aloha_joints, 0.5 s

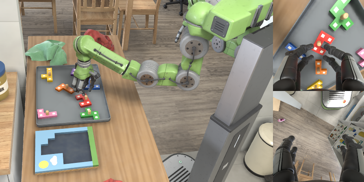R joints 14 -29 94 53 105 165 1, 444 -288 116, 0 0 -100, 0 100 0, 126, tips 18 -74 147, 18 74 147, -18 74 147, -18 -74 147. L joints 36 -3 69 46 121 147 7, 448 466 64, 0 0 -100, -21 98 0, 26, tips 18 21 146, 18 -21 147, -18 -21 147, -18 21 147. Torso joints 753. Base. Camera -515 1166 1051, 52 -58 -63, -67 -73 12
[0.633, -0.061, 1.211, 0.806, 2.107, 2.566, 0.118, 0.21, 0.018, 0.021, 0.146, 0.018, -0.021, 0.147, -0.018, -0.021, 0.147, -0.018, 0.021, 0.147, 0.248, -0.502, 1.647, 0.918, 1.835, 2.874, 0.015, 1.00, 0.018, -0.074, 0.147, 0.018, 0.074, 0.147, -0.018, 0.074, 0.147, -0.018, -0.074, 0.147, 0.753, 0.000, 0.000, 0.000]

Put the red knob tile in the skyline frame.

[0.634, -0.049, 1.164, 0.831, 2.126, 2.538, 0.168, 0.21, 0.018, 0.021, 0.146, 0.018, -0.021, 0.147, -0.018, -0.021, 0.147, -0.018, 0.021, 0.147, 0.248, -0.502, 1.648, 0.918, 1.834, 2.874, 0.016, 1.00, 0.018, -0.074, 0.147, 0.018, 0.074, 0.147, -0.018, 0.074, 0.147, -0.018, -0.074, 0.147, 0.753, 0.000, 0.000, 0.000]
